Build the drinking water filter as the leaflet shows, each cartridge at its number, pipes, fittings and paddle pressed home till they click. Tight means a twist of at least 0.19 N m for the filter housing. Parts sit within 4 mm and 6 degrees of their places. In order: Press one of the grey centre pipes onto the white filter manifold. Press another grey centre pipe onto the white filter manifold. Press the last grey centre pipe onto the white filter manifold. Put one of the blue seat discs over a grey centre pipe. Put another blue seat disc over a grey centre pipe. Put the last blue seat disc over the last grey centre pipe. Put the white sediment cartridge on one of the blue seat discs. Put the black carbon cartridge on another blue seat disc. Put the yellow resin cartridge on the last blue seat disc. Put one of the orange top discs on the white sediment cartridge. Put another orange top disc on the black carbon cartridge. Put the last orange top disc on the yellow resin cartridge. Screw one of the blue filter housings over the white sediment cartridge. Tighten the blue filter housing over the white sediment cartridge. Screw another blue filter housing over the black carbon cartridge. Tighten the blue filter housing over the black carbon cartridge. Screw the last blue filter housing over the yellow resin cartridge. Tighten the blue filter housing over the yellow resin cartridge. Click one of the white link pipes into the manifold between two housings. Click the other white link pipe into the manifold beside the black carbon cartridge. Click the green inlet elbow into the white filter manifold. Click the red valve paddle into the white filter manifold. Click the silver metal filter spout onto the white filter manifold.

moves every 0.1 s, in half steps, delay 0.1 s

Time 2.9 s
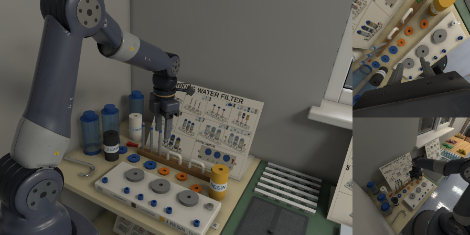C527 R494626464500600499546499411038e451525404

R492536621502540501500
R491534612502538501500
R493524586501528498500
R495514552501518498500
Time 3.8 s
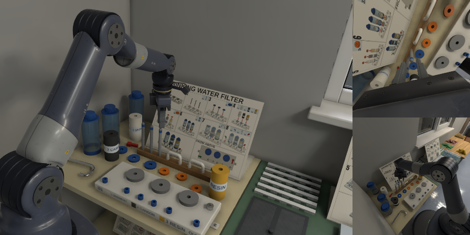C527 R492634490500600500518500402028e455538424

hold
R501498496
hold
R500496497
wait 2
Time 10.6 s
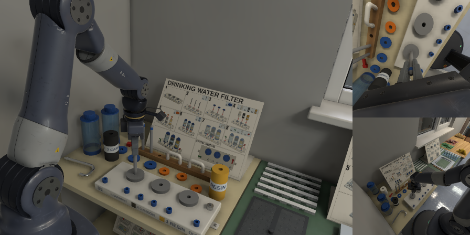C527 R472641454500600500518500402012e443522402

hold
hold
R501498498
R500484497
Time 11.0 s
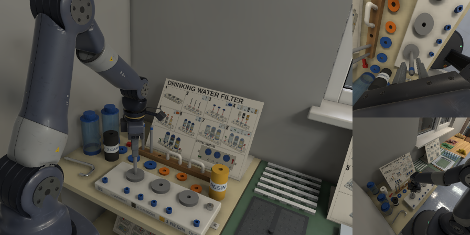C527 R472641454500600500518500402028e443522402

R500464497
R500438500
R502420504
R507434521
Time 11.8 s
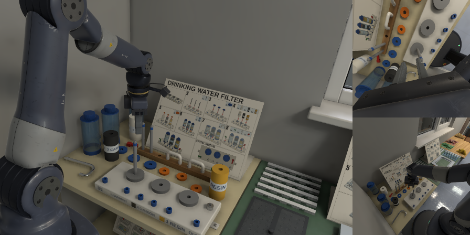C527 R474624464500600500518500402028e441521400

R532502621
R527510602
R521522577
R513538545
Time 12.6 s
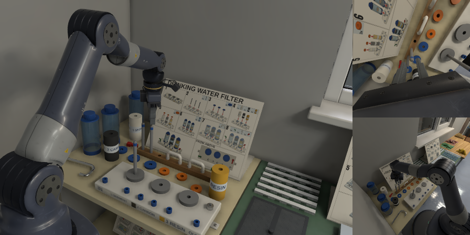C527 R483634496499600500518500402028e451538426

hold
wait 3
R500496497
hold
hold
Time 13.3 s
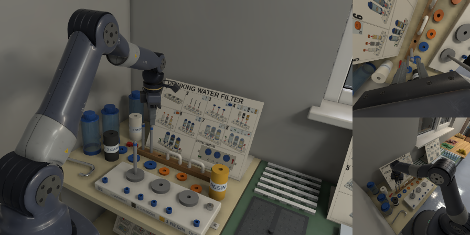C527 R483634496499600500518500402028e451538426

hold
R500512497
R498530496
R498550496
R500560497
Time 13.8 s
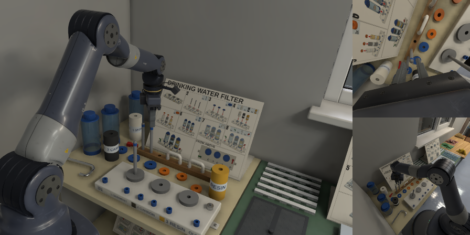C527 R482637495499600500518500402028e451539427

R500554497
R501536498
R501516498501502498500
R500506497
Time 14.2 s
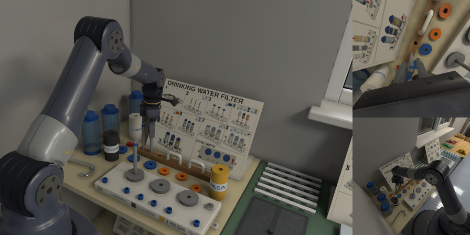C527 R482649495499600500518500402028e453543431

hold
hold
R500498497500498500472
hold
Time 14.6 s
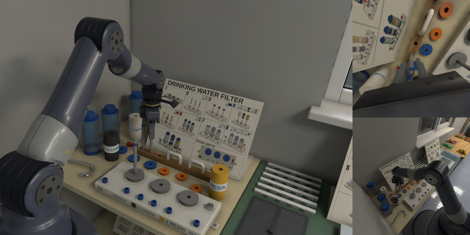C527 R482649495500600500517500402027e453543431

R501498498500500500500
hold
hold
R500498497
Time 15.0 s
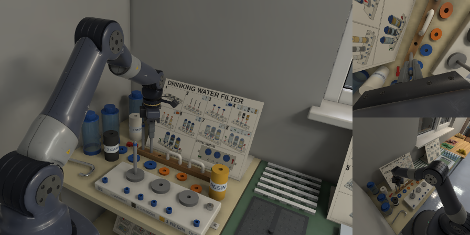C527 R482649495500600500517500402011e453543431

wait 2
R500478497
R500456497
R501434488
R505426474
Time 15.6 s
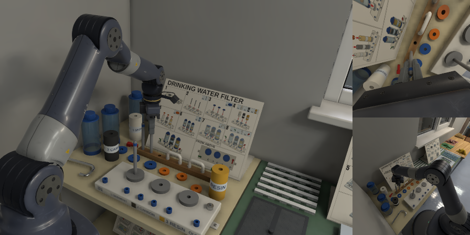C527 R482641494500600500517500402011e452539427

R512444443
R518472412
R525490390
R526496379
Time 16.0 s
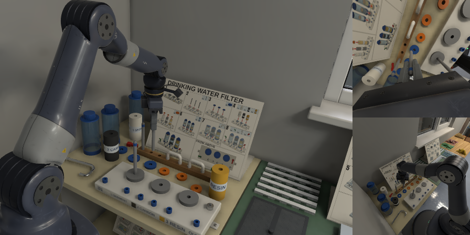C527 R486633478500600501517501402011e451530414

R527500374
R527500374
R526498383
R522500398
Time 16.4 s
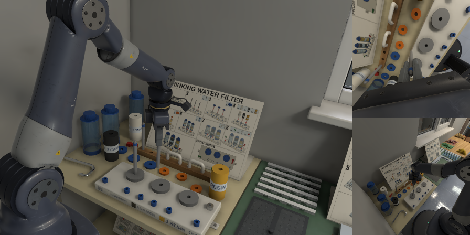C527 R492633451500600501517501402011e450522399

R515510428
R509516459
R504512482
hold
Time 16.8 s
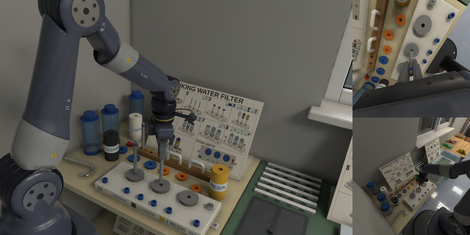C527 R495636441500600500517500402011e450521395

hold
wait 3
R499500502
hold
R500500500
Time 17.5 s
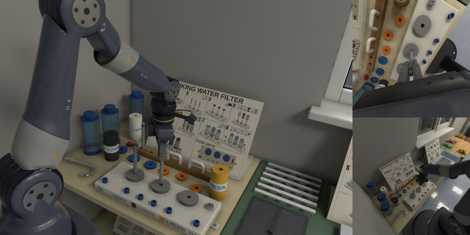C527 R494636441500600500517500402011e450521395

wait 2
R500502497
R500506497
R500510497
R500510497
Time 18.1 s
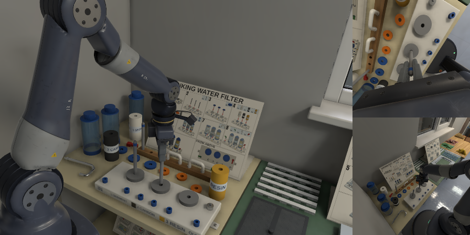C527 R494637441500600500517500402011e451521395

R501510498
R500510500
R500512500
R500512500
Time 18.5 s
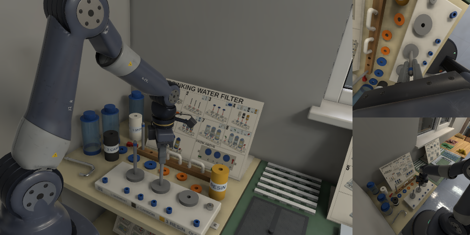C527 R494640441500600500517500402011e452522397

R500510500
R498510499
R500510497
R500514497
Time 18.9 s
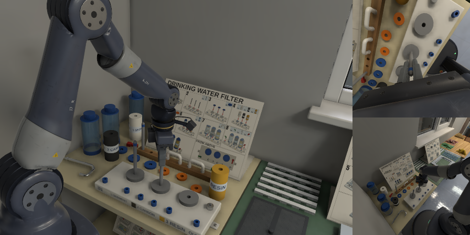C527 R494641441500600500517500402011e453522397

R501518498
R500522500
R500524500
R502500501
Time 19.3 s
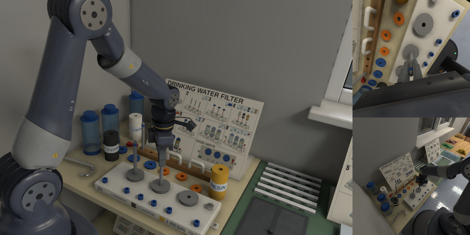C527 R494642441500600500517500402011e453523398

R501500498
hold
hold
hold
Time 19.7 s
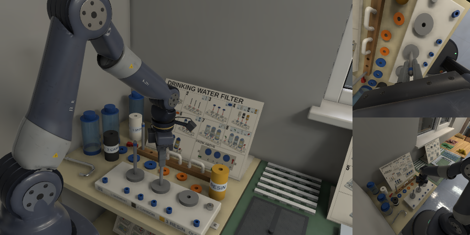C527 R494642441500600500517500402011e453523397

hold
R500500500500500500517
hold
hold
R500500497
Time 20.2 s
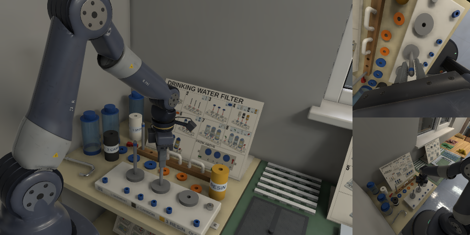C527 R495642441500600500517500402028e453523398

R500498497
R500486497
R500470500
R500446500
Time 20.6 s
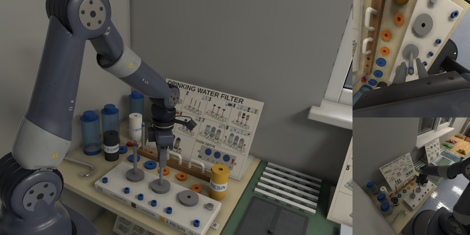C527 R495639440500600500517500402028e451522396

R500424500
R494430511
R488454531
R479480562
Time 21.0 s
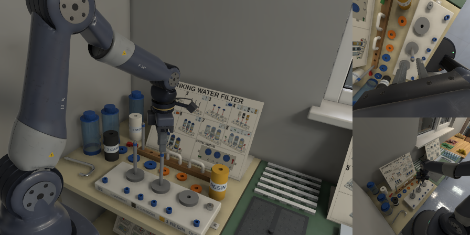C527 R493625444500600501517500402028e446519392

R471494589
R463500606
R461500612
R461498614
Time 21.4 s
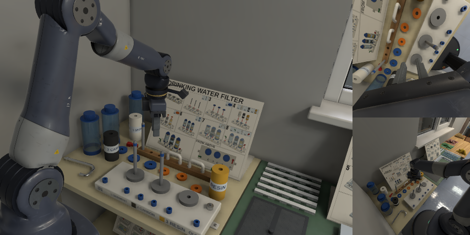C527 R486624466500600500517500402028e447523403

R461500614
R462500610
R463500608
R469510592
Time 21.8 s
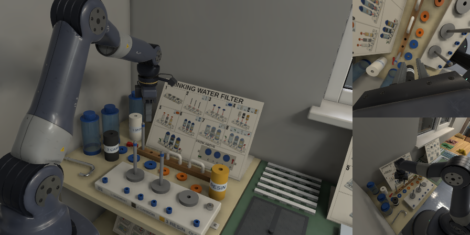C527 R477624490500600500517500402028e447531419

R477524568
R488538539
R495546513
R500534500
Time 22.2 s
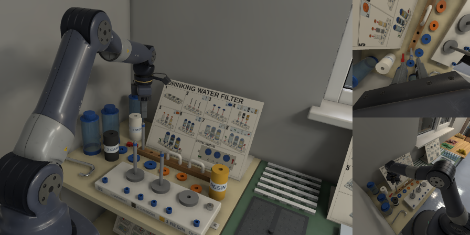C527 R474632501500600500517500402028e447538428

R500512497
hold
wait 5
R501498496
hold
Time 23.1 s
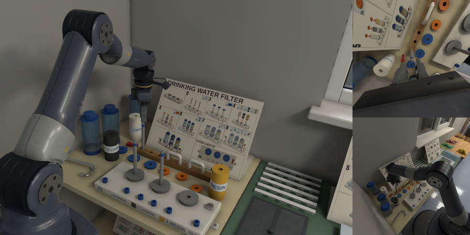C527 R474634500500600500517500402028e447539428

hold
hold
R500512497
R500528497
R498548499
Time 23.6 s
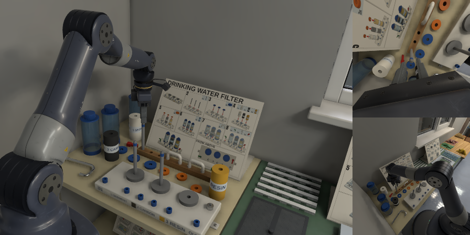C527 R474637500500600500517500402028e448539429

R498560499
R500554497
R500536497
R500518497
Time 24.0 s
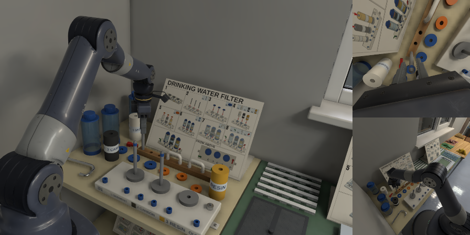C527 R474647500500600500517500402028e449543432

hold
hold
R501498498500500500472
hold
R500498497
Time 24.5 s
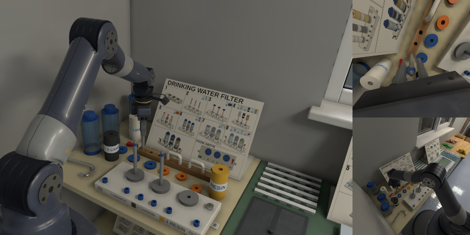C527 R474649500500600500517500402023e449544433

hold
hold
hold
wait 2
R501478498
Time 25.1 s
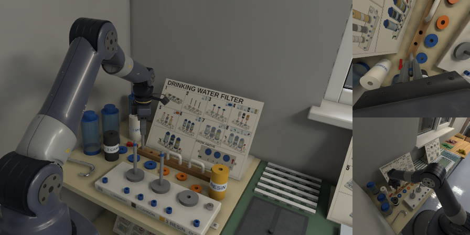C527 R474649500500600500517500402011e449544433

R501456496
R504434488
R514426475
R531444448
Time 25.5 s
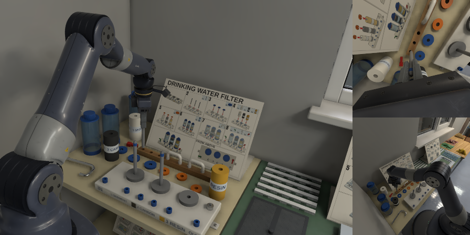C527 R475637498500600500518500402011e448538427

R546474422
R558490400
R565496391
R566498389
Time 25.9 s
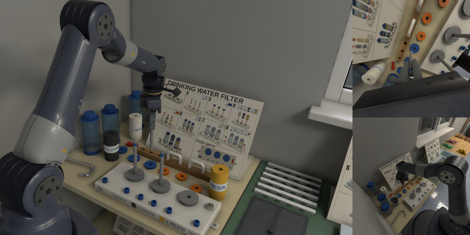C527 R487633478500600501517501402011e451530415

R563500390
R565500388
R566500387
R566500389
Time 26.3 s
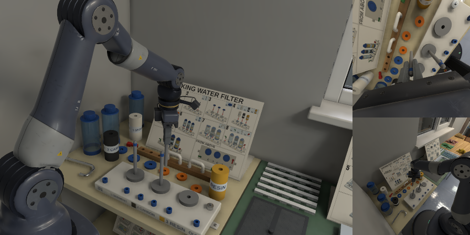C527 R501633454500600501517501402011e455525402

R565498391
R560498397
R554500408
R536510437
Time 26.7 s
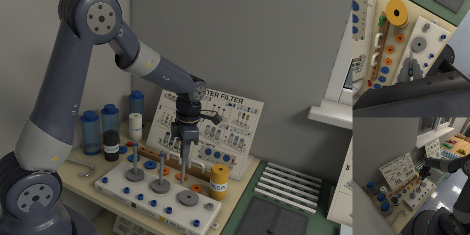C527 R515633432500600501517501402011e459524393

R523516464
R510512485
hold
hold
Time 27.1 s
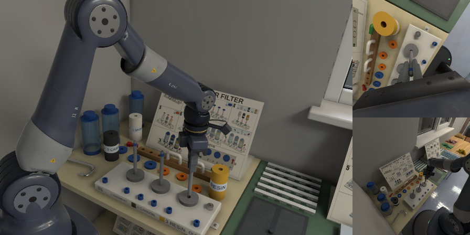C527 R518636427500600500517500402011e461524392

hold
hold
hold
R499500502
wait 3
R500502500
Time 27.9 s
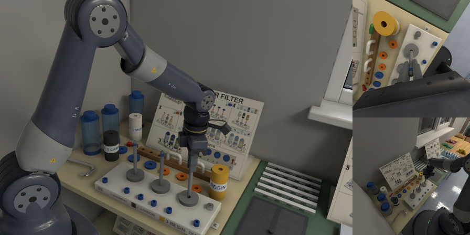C527 R517636428500600500517500402011e461524392

R501506498
R501510498
R498510499
R498510499
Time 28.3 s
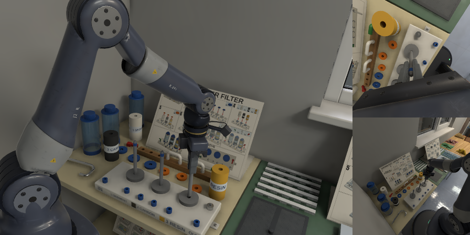C527 R518638428500600500517500402011e462525393

R498510499
R498512499
R500512500
R500512500
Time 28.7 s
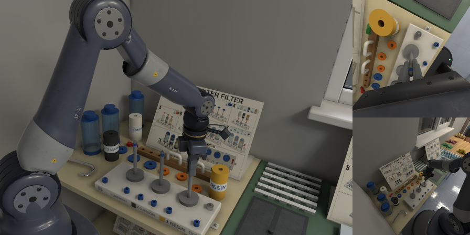C527 R518640428500600500517500402011e463526394

R498510499
R498510499
R500512500
R500518500
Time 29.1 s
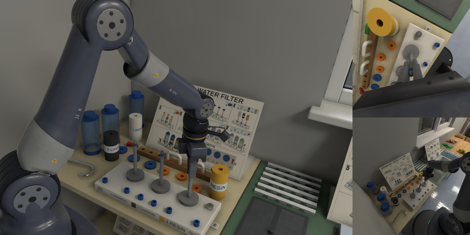C527 R518641428500600500517500402011e464526394

R500522500
R500524500
hold
R500500500
hold
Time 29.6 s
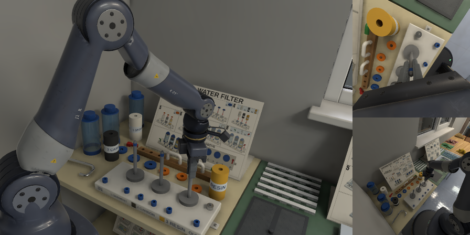C527 R518642427500600500517500402011e464526394

hold
hold
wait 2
R500500500500500500517
hold
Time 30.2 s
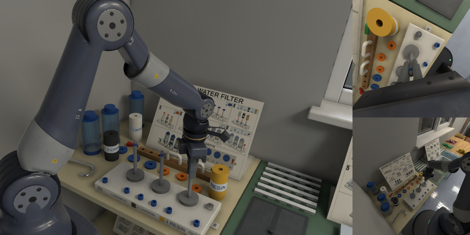C527 R518642427500600500517500402011e464526394

hold
hold
R498490499
R498472499
